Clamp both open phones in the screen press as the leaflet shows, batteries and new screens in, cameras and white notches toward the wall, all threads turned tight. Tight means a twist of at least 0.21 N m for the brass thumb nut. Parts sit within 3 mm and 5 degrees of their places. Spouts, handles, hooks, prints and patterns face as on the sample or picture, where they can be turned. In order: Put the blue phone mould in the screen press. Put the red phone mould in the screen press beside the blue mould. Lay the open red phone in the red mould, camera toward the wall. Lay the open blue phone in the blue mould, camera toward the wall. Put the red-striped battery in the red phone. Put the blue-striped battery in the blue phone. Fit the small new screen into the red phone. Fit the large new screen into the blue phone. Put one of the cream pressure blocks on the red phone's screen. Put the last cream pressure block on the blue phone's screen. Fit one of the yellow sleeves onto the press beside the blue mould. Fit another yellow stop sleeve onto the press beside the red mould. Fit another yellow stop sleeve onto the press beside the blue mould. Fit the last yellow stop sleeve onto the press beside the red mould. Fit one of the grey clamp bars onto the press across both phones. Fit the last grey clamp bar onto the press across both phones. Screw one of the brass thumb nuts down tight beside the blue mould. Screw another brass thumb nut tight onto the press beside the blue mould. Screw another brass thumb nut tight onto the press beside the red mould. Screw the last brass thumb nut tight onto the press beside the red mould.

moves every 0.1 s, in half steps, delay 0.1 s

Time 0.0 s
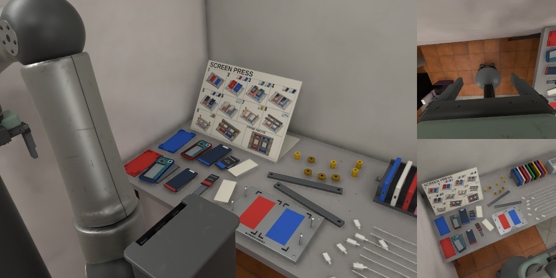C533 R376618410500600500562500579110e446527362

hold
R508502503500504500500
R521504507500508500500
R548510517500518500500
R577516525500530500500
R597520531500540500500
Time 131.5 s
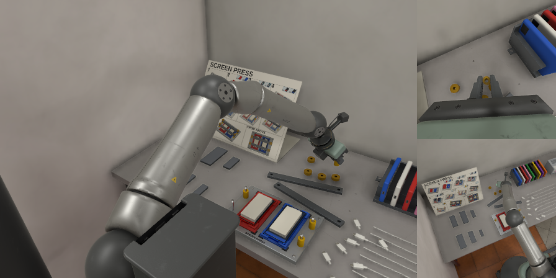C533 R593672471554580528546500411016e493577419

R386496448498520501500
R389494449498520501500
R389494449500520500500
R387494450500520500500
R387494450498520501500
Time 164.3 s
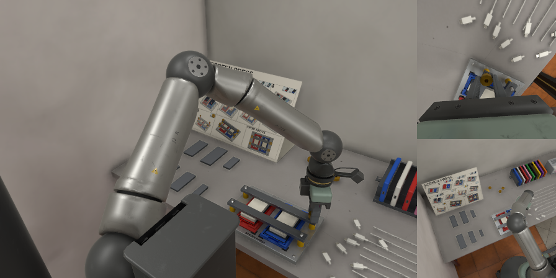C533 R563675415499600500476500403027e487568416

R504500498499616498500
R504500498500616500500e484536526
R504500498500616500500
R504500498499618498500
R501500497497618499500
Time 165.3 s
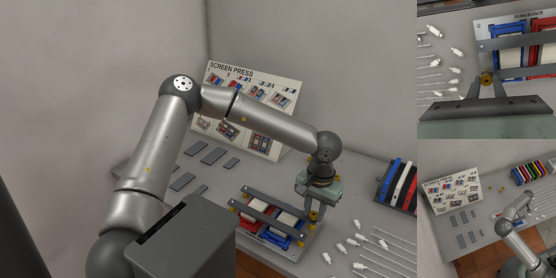C533 R564675415500600500427500568027e480584427

hold
R499500498500450500510
R499500498500400500506e507478488
R499500498500384500500
R501500502500384500500
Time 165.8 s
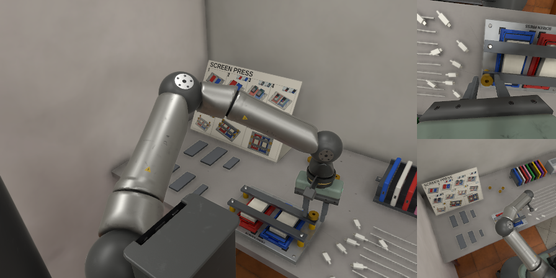C533 R564675415500600500407500537033e481582426

R500500500500384500500
R500500500500384500500e511472481
R498500501500384500500
R500500500500384500500
R502498499500384500500
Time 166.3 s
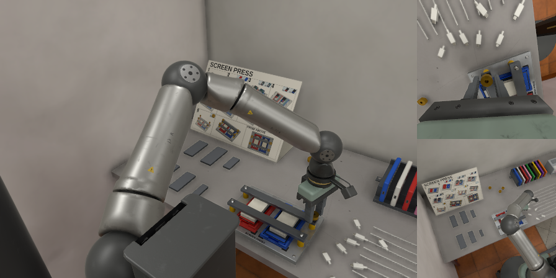C533 R564675415500600500434500425033e485571418

R500500500500384500500
R498500501500384500500e515474475
R500500500500384500500
R500500500499384498500
R500500500500384500500
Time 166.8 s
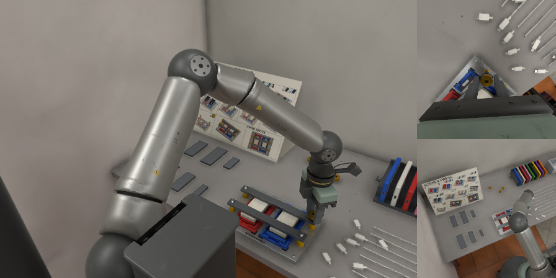C533 R564675415500600500528500404033e490564412

R500500500500384500500
R502500499500386500500
R499498498500384500500e519480471
R500498500500384500500
R498500501500384500500
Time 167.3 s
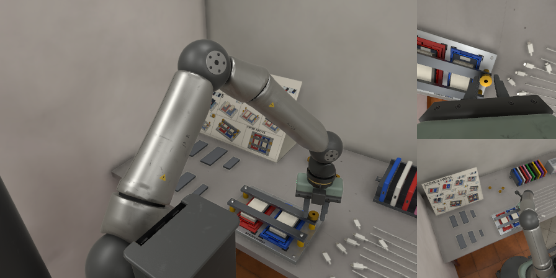C533 R564675415500600500599500483033e496557402

R500500500500384500500
R500500500500384500500
R500500500500384500500
R500500500500384500500
R500500500500402500488
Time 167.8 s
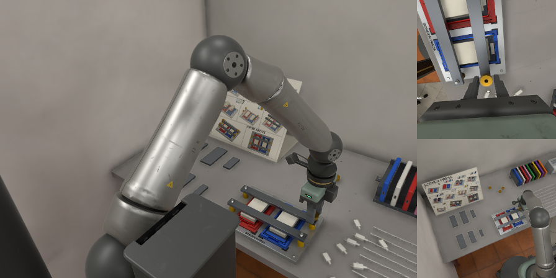C533 R564675415500600500558500581033e503553392

R500500500500484500500
R500500500502572499500e482506527
R500500500500610500500
R500500500500616500500
R500500500500616500495
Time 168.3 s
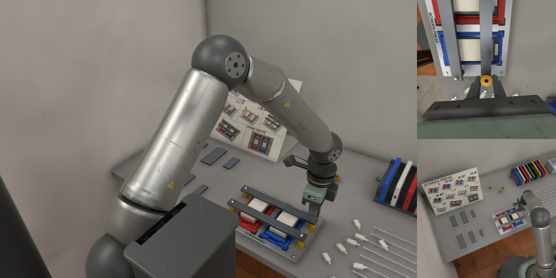C533 R564675415500600500564500577025e502553393

R500500500500618500500
R501500502500616500500
R501500502500616500500e473522540
R503500501500616500500
R503500501500616500500
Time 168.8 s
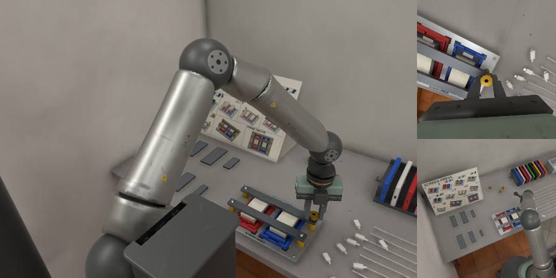C533 R563675415500600500597500476025e495558403

R503500501500616500500
R503500501500616500500
R503500501500616500500e476532538
R503500501500616500500
R504500500500616500500
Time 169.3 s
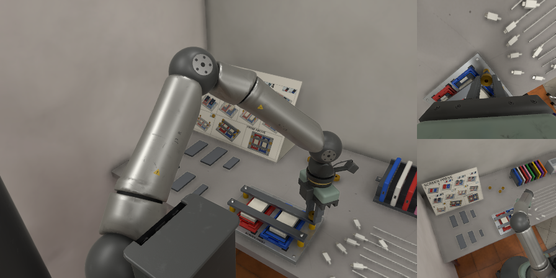C533 R563675415500600500521500402025e489565413

R504500498500616500500
R504500498499616498500
R504500498499616498500e481538529
R504500498500616500500
R504500498498616501500
